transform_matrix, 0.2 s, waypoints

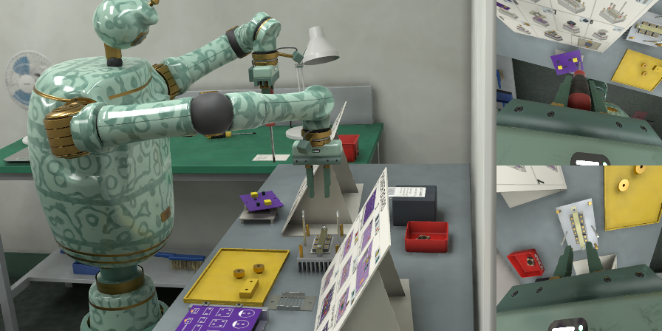R 545 6 174, -1 -1 -100, -100 -7 1, 25. L 373 252 319, -1 1 -100, 5 -100 -1, 29. Base. Camera 873 -1646 754, -28 92 -29, 96 26 -8
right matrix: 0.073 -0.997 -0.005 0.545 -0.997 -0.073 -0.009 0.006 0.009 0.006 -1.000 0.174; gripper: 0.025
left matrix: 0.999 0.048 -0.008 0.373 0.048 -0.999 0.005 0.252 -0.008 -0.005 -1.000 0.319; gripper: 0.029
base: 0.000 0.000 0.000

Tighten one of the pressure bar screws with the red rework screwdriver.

right matrix: 0.073 -0.997 -0.004 0.545 -0.997 -0.073 -0.010 0.006 0.009 0.005 -1.000 0.174
left matrix: 0.999 0.048 -0.008 0.373 0.048 -0.999 0.006 0.252 -0.007 -0.006 -1.000 0.320; gripper: 0.019
base: 0.000 -0.003 -0.010
